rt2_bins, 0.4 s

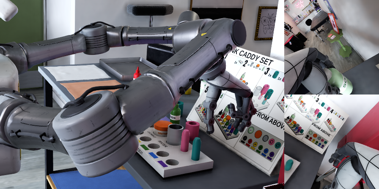R 528 -429 173, 0 0 -100, 100 -9 0, 62, tips 12 12 134, 26 90 135, 7 89 135, -11 43 71. L 880 131 112, 0 0 -100, -100 -9 0, 42, tips 14 -21 134, 26 -79 136, 6 -79 135, -11 -45 61. Base. Camera -56 -1136 525, 44 85 -31, 90 -44 6

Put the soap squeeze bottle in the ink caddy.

0 128 128 128 128 128 128 103 128 128 128 128 128 128 128 128 128 128 128 128 96 127 157 128 128 128 187 128 128 128 128 128 128 128 128 128 128 128 128 128 128 128
